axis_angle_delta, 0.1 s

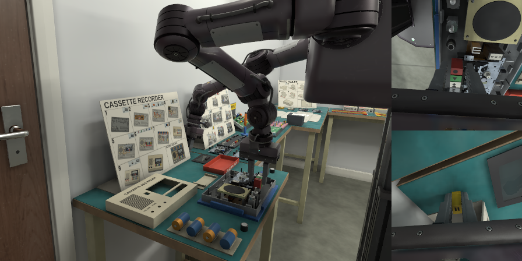R 642 -239 797, 8 28 -96, -96 29 0, 14. L 244 2 851, 1 -14 -99, 100 -1 1, 30. Base. Camera 63 758 1183, 46 -86 -24, -88 -48 3

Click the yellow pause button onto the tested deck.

right position: 0.0 0.0 1.6; rotation: -0.47 -0.88 -0.09 0.1; gripper: 0.0
left position: 0.2 0.6 1.6; rotation: 0.11 -0.04 -0.99 2.0
